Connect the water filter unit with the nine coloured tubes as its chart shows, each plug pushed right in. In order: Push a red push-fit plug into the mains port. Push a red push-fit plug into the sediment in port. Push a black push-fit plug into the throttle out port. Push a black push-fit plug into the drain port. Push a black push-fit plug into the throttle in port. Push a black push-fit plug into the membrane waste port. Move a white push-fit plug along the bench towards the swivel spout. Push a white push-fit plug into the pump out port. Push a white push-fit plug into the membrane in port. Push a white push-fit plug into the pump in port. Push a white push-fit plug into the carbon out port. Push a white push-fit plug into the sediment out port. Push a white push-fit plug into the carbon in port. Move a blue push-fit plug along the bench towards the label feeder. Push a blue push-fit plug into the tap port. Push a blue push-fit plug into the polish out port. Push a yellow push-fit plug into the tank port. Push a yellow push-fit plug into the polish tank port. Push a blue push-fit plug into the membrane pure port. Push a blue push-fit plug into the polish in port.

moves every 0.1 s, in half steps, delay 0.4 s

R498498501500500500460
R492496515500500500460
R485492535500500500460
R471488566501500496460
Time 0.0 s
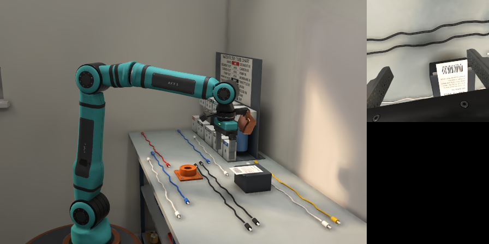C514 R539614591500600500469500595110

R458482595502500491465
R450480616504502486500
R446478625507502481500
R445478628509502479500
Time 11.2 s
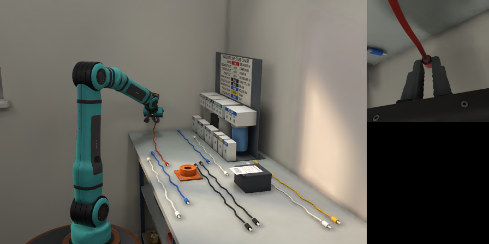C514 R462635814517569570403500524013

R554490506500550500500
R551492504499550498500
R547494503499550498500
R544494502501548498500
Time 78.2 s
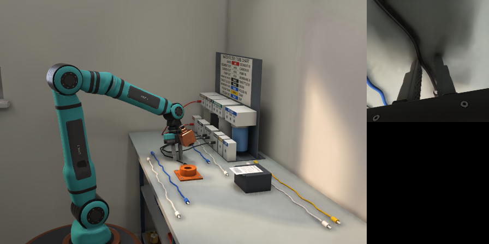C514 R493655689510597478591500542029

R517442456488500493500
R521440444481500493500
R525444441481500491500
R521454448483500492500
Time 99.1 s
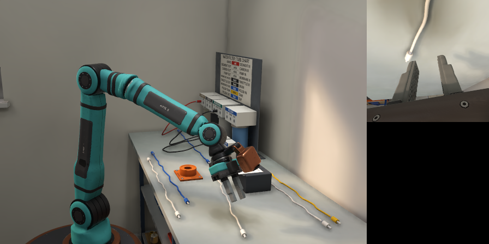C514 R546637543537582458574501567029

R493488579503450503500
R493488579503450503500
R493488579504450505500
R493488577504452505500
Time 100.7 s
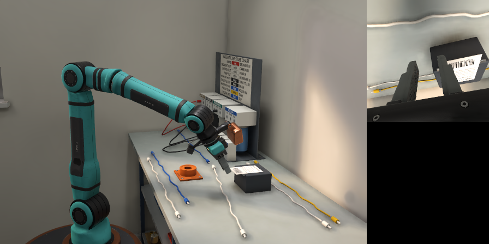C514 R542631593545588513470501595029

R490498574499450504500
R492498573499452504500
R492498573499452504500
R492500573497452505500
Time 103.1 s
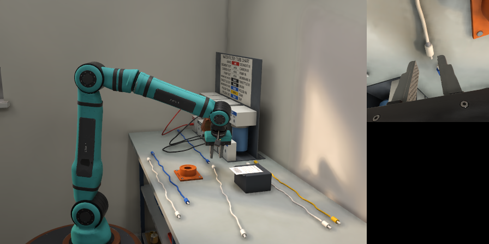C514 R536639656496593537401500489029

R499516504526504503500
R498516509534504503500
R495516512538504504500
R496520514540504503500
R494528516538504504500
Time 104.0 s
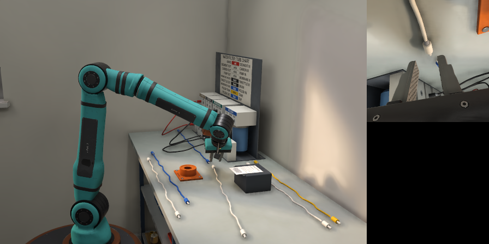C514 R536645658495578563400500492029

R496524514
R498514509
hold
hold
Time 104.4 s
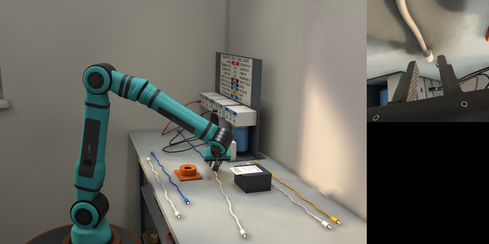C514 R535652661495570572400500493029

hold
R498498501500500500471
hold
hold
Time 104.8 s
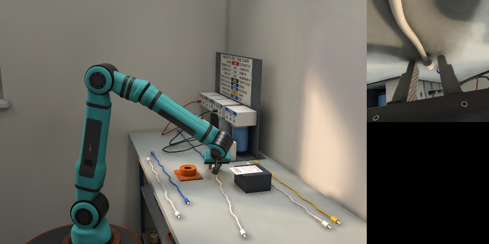C514 R535654662495570572400500493029

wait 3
R495474504500502500500
R493448510500504500500
R486414525500508500500
R479392543499512498500
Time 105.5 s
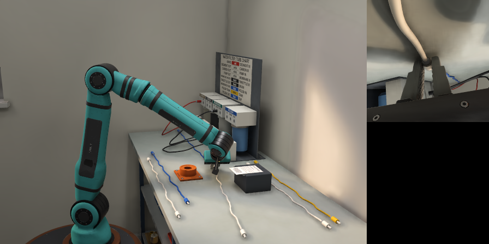C514 R535654662495570572400500493013

R470382563500518500500
R464384577500524500500
R458392587502528499500
R456400594501530498500
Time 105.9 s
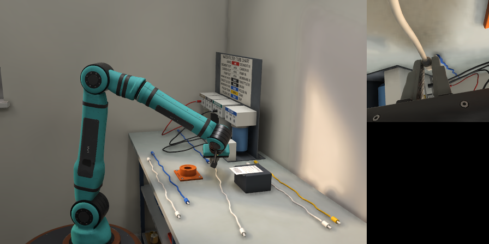C514 R534643665498570572400500497013

R452410601501532498500
R449418606502534499500
R446430611502536499500
R446438615502536499500
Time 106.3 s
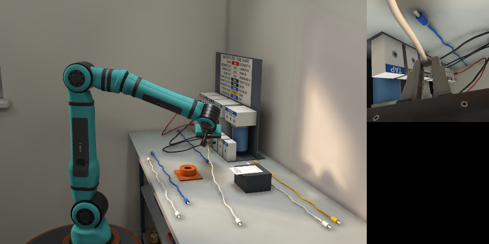C514 R527624679508570571401499512013

R446446617501538498500
R447454619501538498500
R447460619501538498500
R448468617502536499500
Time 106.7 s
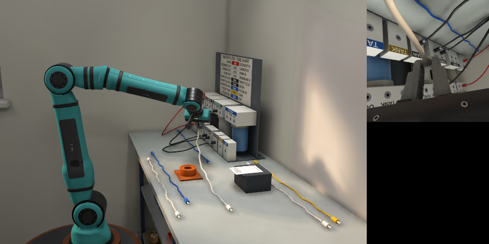C514 R519612698522570568405499532013

R450474616502536499500
R452480616502534499500
R452484618501534498500
R453488619501534498500
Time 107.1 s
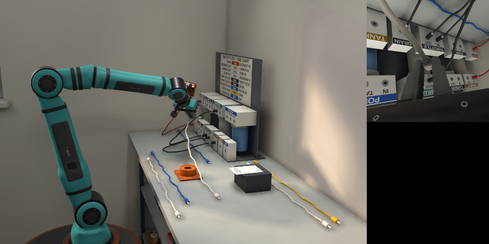C514 R510606717537570561415500552013

R453492621501534498500
R454496623502534499500
R456502625502536499500
R459510626502538499500
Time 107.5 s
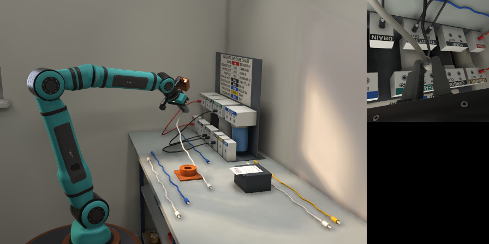C514 R502603737549570552427500569013

R461520627502540499500
R469534625502540499500
R483554615502538499500
R503580593502534499500
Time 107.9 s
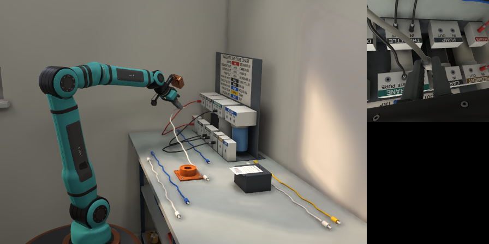C514 R495604758559570540443501582013

R525602566502528499500
R544616539500522500500
R562620520500514500500
R576616510500508500500
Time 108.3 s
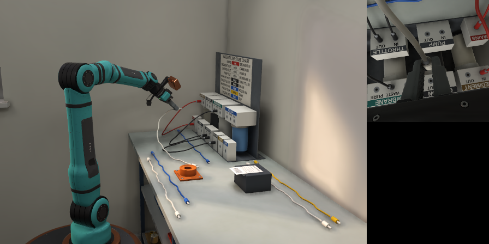C514 R491612778566570526463500593013

R583602507
R584578509
R576554512500502500500
R561530510
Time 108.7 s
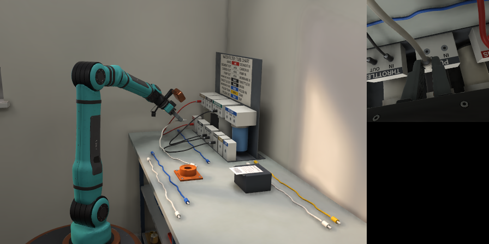C514 R500632783569570520473500596013

R541514507
R521502502
hold
hold
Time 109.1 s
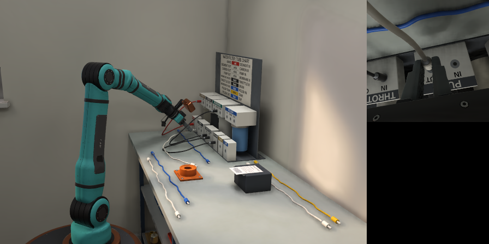C514 R514644786569570519474500596013

hold
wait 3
R499496496
hold
hold
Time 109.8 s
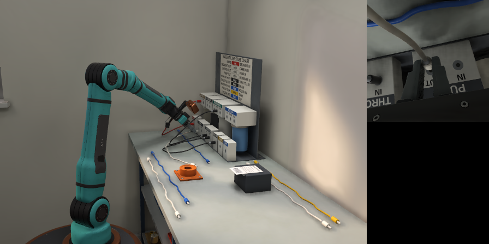C514 R517645786569570519474500596013

hold
R506496500
R511494501501502498500
R513494502
R513494501
R513496501500500500500
R515496502
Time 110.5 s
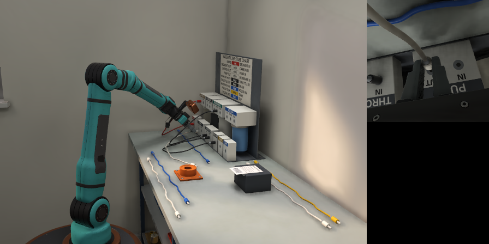C514 R517644786569570519474500597013

R518496503
R520498503
R522498504
R520498503
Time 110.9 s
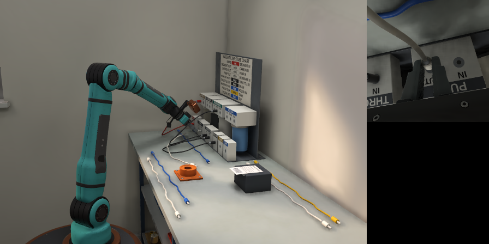C514 R519644787569570518474500597013

R520498505
R520498505
R515498502
hold
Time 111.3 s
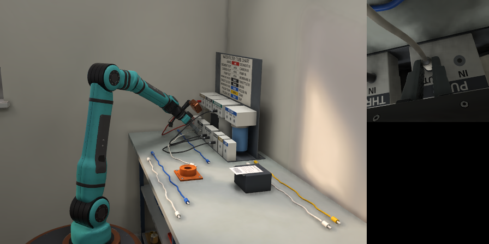C514 R522644787569570518474500597013

hold
R506498500
R502498499501500496516
R499498498
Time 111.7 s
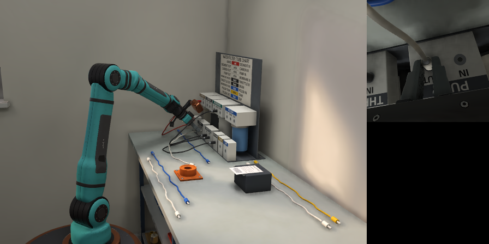C514 R523644788568571518475500597013

R499498498
hold
R493490498
R486474496
R474450491501502502500
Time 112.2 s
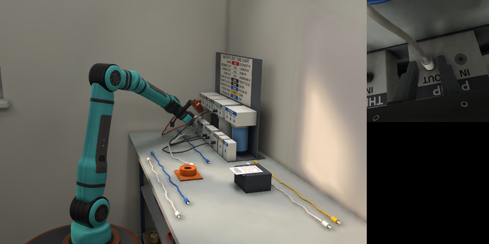C514 R524645788569570518475500597029

R455420482501504502500
R440398473501508502500
R431388461499512504500
R429388449498518507500
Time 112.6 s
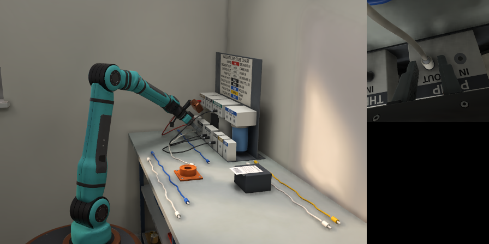C514 R522642788570569518475500597029

R436396429499526511500
R445404410499532513500
R458418389500538515500
R472436373499540517500
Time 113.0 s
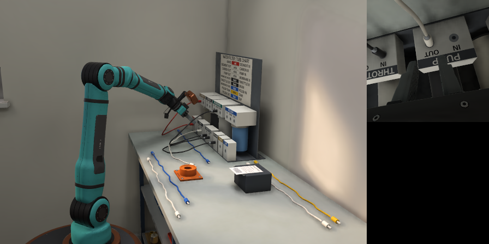C514 R512626783569571515479500598029

R483456361499542517500
R492470355501542516500
R497484351501542516500
R501494350502540514500
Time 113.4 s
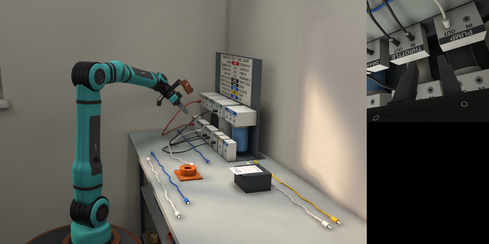C514 R504611768566575502498499600029

R503504349502538514500
R503512351504538513500
R503520351504536513500
R505526355505536511500
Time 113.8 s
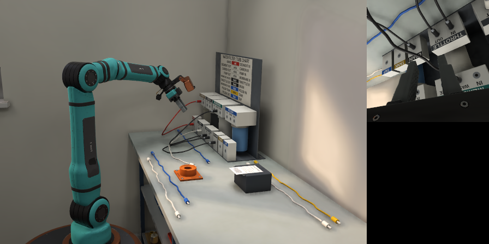C514 R503606744557582488521499598029

R505536357505536511500
R504544360505536511500
R505556365505536511500
R505566370505534511500
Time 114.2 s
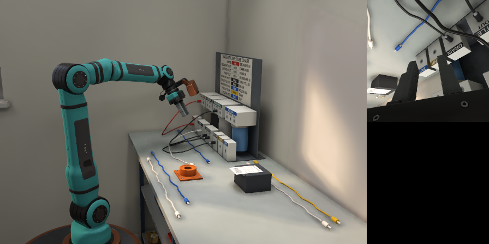C514 R504609720547586480541499591029

R505576378505532509500
R505584386507528509500
R504586405506524507500
R501584425504518505500
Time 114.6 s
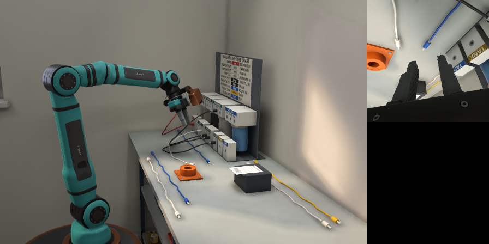C514 R505616697536590475559499581029

R501570452501512502500
R500554471
R500530485500504500500
hold
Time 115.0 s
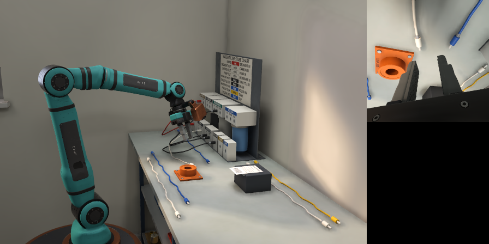C514 R506630679527592473571499571029

hold
hold
hold
hold
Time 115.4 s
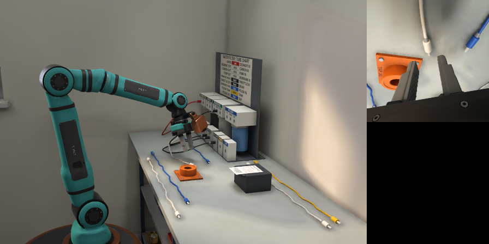C514 R507639674525593472574500567029

R498500501
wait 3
R500506500495500495500
R501514498489502491500
R503524495481504483500
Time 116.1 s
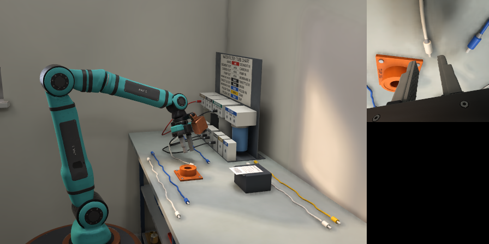C514 R507640674525593472574500567029

R504528493476504480500
R508536491474504476500
R511544488475504478500
R513546486481504485500
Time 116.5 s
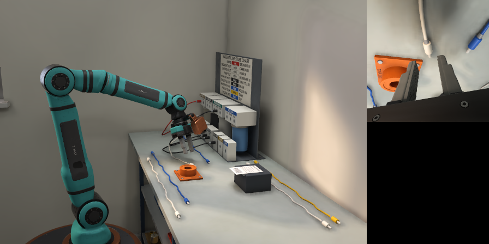C514 R507642674529590467575500566029

R511544487489502491500
R509532489
R504524493
R503512495
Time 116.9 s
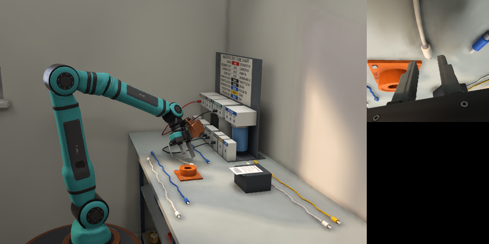C514 R509649672539580454576500564029

R501506496
hold
hold
hold
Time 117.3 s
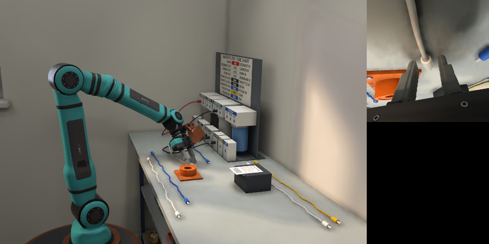C514 R510654671540578452577500564029

R498498501500500500471
hold
hold
hold
hold
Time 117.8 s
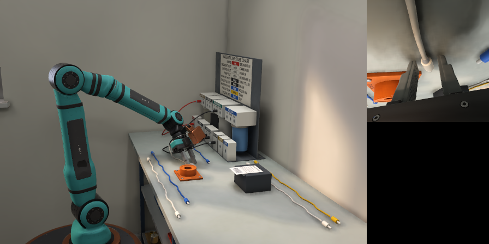C514 R510654670540578453577500564029

hold
R498474501
R497448505500498500500
R495410518500492500500
R493386533500488500500
R490374551500482500500
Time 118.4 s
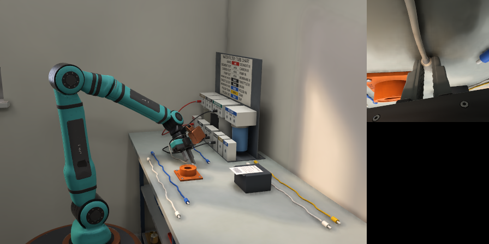C514 R510654671540578452577500564013

R487374564500478500500
R485380577500472500500
R482386588500468500500
R478396600500464500500
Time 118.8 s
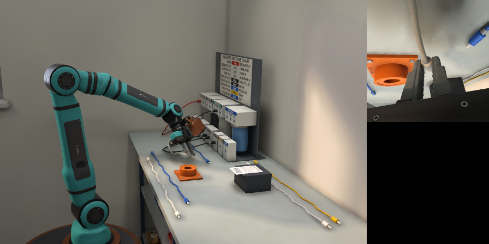C514 R510640674542578454573500568013

R477406610502460499500
R476422621502456499500
R476434627502454499500
R475450630500452500500
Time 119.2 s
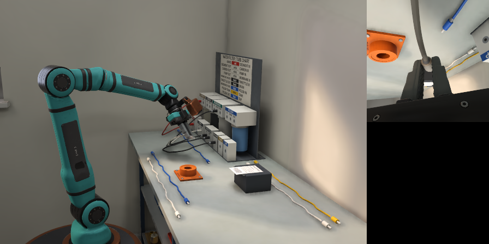C514 R507620688549578461561501579013

R475462630500450500500
R474474628502450501500
R476484627502450501500
R480496626502450501500
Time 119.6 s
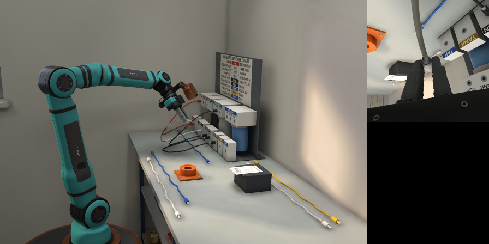C514 R503606708557578475540500592013

R489504628502450499500
R508510629502450499500
R530516629502454499500
R564518615502464499500
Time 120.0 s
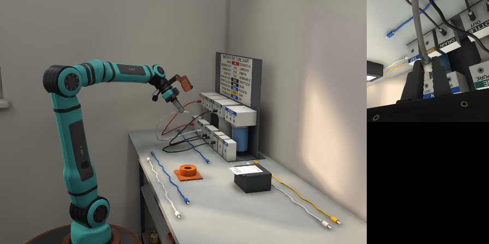C514 R499602729561578492512501599013

R592520597502474499500
R617516575502484499500
R628514555
R622512540502496499500
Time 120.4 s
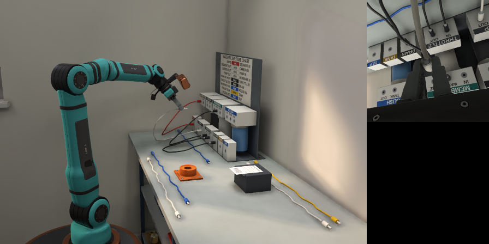C514 R501604751561578509485501599013

R606512528
R580510517
R557506509
R530502504
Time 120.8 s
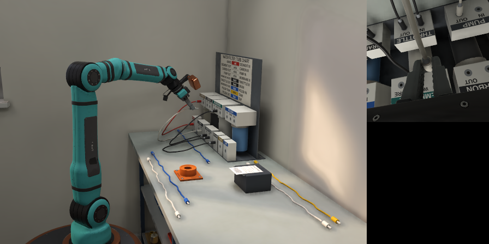C514 R519607764560579515475501597013

hold
R504498499
hold
hold
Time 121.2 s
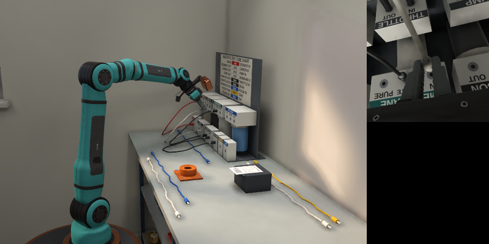C514 R532608768560579515475500597013

hold
hold
R499498496
R499496496
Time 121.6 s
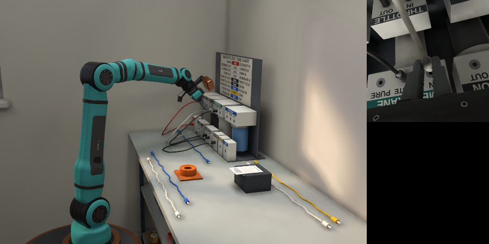C514 R533609768560578515475500597013

hold
R499496496
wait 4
R503496497
R510496497
R512496499
R513496501
R513496502
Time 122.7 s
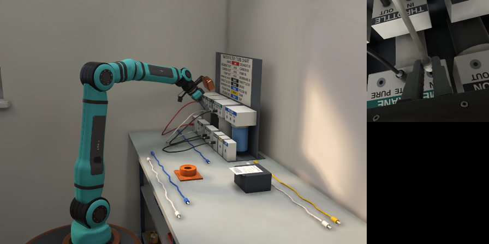C514 R534609768560578515475500597013

R513494502
R515496502
R519496501
R520498503
